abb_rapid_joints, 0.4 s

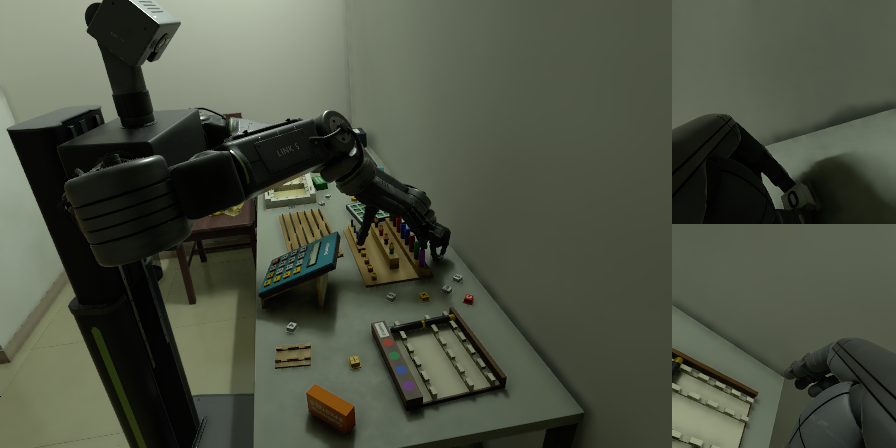R joints 120 55 -110 116 74 -69 65, 527 -202 291, 0 0 -100, 100 0 0, 81, tips 13 -10 103, 18 89 104, 3 90 105, -11 90 102, -24 88 86. L joints 78 14 -110 46 57 -61 94, 688 189 15, 0 0 -100, -75 -66 1, 6, tips 12 -25 105, 13 -51 106, 5 -37 56, -8 -34 50, -18 -33 46. Torso joints 705. Base. Camera 478 -826 640, -6 89 -45, 100 3 -7
T_ROB_R: MoveAbsJ [119.8,54.7,-110.2,116.0,74.0,-68.8,65.0], vmax, fine, tool0;
T_ROB_R: g_MoveTo 80.6;
T_ROB_R: Set_thumb [12.6,-10.4,103.3];
T_ROB_R: Set_index [17.7,89.0,104.3];
T_ROB_R: Set_middle [3.3,89.6,105.3];
T_ROB_R: Set_ring [-10.5,89.9,102.2];
T_ROB_R: Set_little [-23.7,87.8,85.8];
T_ROB_L: MoveAbsJ [78.1,13.5,-110.5,46.0,56.7,-61.2,93.8], vmax, fine, tool0;
T_ROB_L: g_MoveTo 6.3;
T_ROB_L: Set_thumb [12.5,-25.0,104.8];
T_ROB_L: Set_index [12.9,-51.0,106.0];
T_ROB_L: Set_middle [5.4,-37.0,56.5];
T_ROB_L: Set_ring [-7.9,-33.6,50.5];
T_ROB_L: Set_little [-17.6,-32.8,45.6];
Set_torso [705.0];
Set_base [0.0,0.0,0.0];

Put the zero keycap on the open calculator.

T_ROB_R: MoveAbsJ [120.0,54.7,-110.1,116.0,74.2,-68.9,64.9], vmax, fine, tool0;
T_ROB_L: MoveAbsJ [87.5,26.5,-112.3,64.5,57.7,-63.1,93.2], vmax, fine, tool0;
T_ROB_L: g_MoveTo 0.0;
T_ROB_L: Set_thumb [12.7,-33.3,103.0];
T_ROB_L: Set_index [14.1,-43.0,103.8];
T_ROB_L: Set_middle [5.3,-36.9,56.2];
T_ROB_L: Set_ring [-8.9,-34.6,49.5];
T_ROB_L: Set_little [-17.7,-33.8,44.6];
Set_torso [703.6];
